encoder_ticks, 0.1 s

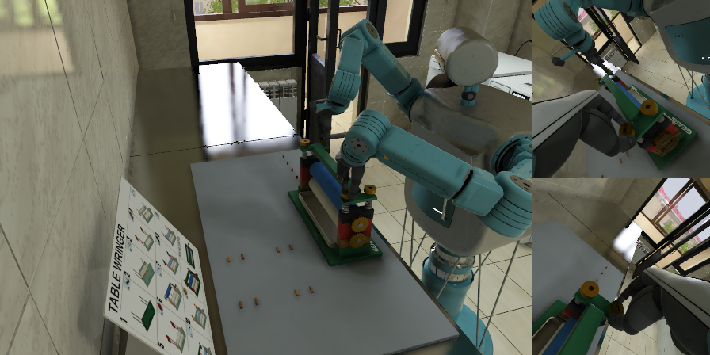R joints 150 11 -123 95 124 -106 156, 451 -152 215, 0 0 -100, -9 -100 0, 11, tips 14 28 124, 15 65 125, 7 43 65. L joints 113 40 -79 83 125 -85 -47, 511 148 215, 0 0 -100, 9 100 0, 11, tips 17 -28 124, 15 -65 125, 7 -43 66. Torso joints 239. Base. Camera 889 865 713, -21 -84 -50, -97 25 -2
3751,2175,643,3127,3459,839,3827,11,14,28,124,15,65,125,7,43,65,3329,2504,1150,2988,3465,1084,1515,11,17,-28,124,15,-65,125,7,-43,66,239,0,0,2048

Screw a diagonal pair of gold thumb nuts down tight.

3740,2161,628,3087,3499,820,3880,0,19,41,120,17,53,121,7,43,64,3317,2469,1165,2931,3486,1026,1423,0,16,-44,119,17,-51,120,7,-43,65,240,0,0,2048
